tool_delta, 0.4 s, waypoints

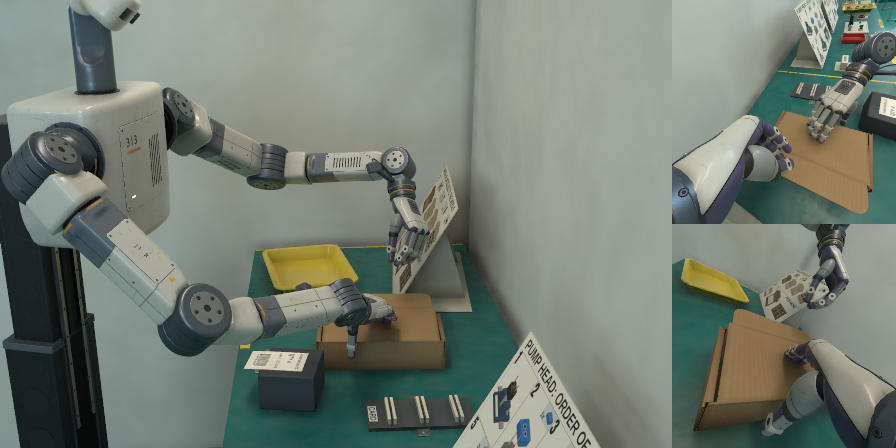R 45 777 1621, 3 93 36, 48 -33 81, 96, tips 15 -12 123, 21 106 124, 4 107 125, -13 107 122, -28 104 102. L 117 661 1770, -40 89 -21, -66 -12 75, 2, tips 15 -41 125, 21 -63 126, 4 -52 126, -13 -54 122, -27 -53 110. Base. Camera 846, -1 31 95, 100 2 0

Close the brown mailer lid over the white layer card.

R498498504508497500500t500500500i500500500m498492502r500500500l500500500 L498539542480470541498t504471485i499519493m501509495r500502500l500500500 B500500500
